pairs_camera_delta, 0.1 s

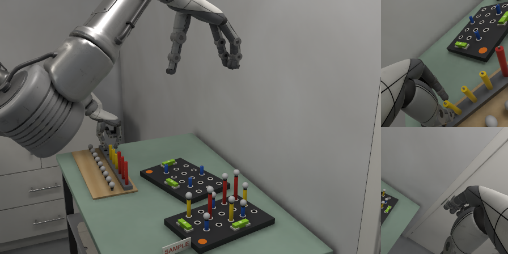R 18 -121 961, 0 94 35, 92 -14 37, 104, tips 9 -10 133, 25 112 135, 7 113 135, -11 113 131. L -292 67 1840, 0 94 35, -96 10 -26, 8, tips 16 -33 134, 16 -68 136, 7 -47 80, -11 -43 71. Base. Camera 792, 0 -93 -36

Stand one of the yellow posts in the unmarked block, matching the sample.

R: position x=+0 y=+0 z=+0 | L: position x=+0 y=+0 z=+0 rotation rx=+0.1 ry=+0.0 rz=+0.0 grip=-1 thumb thumb_x=+0 thumb_y=-2 thumb_z=+0 index index_x=+0 index_y=+2 index_z=+0 middle middle_x=+0 middle_y=+0 middle_z=+0 ring ring_x=+0 ring_y=+0 ring_z=+0 | base forward=+0 left=+0 turn_left=+0.0
